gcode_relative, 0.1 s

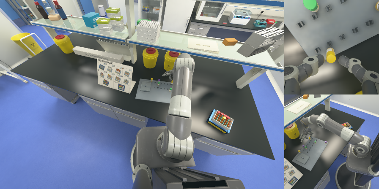R 744 -233 73, 4 4 -100, 67 74 6, 29, tips 0 -27 176, 30 124 157, 0 25 178, -30 125 157. Base. Camera 11 154 892, 55 -2 -83, -4 -100 0

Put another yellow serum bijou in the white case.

G91 G1 X0.0 Y-0.1 Z-3.1 A0.0 B0.0 C0.0 S22.7
M100 (thumb) 0.0 -1.5 -0.5
